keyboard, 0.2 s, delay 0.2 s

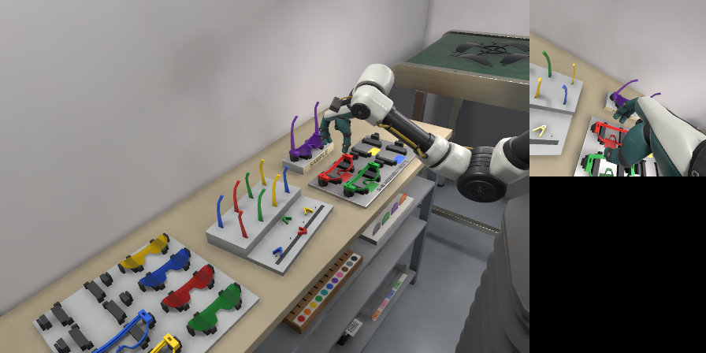R 151 526 901, -1 100 -1, -56 0 83, 53, tips 15 13 125, 24 81 126, 6 81 126, -10 40 66, -21 39 59. Base. Camera 697, -5 56 82, 100 9 0

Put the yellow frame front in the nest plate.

> a43 s19 e7
